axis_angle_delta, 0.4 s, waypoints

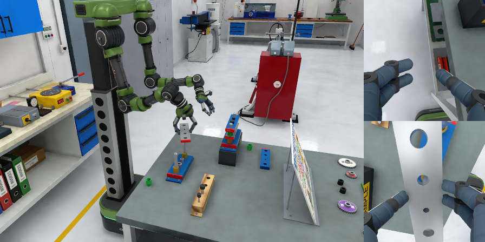R 540 -333 1077, 0 0 -100, -94 -35 0, 43, tips 0 -30 144, 12 30 146, -12 30 146. L 572 133 990, 56 -10 -82, -18 -98 0, 32, tips 0 25 145, 12 -24 147, -12 -23 146. Base. Camera 943 -1574 1760, -29 85 -43, 95 31 -1

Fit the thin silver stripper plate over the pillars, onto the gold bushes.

right position: -1.1 -4.5 -3.4; rotation: -0.01 0.00 -1.00 19.3; gripper: 2.8; thumb: 0.0 4.4 -2.4; index: 0.0 -3.8 -1.6; middle: 0.0 -3.8 -1.6
left position: 0.0 0.0 0.0; gripper: 3.1; thumb: 0.0 0.0 0.0; index: 0.0 0.0 0.0; middle: 0.0 0.0 0.0
base: 0.0 0.0 0.0
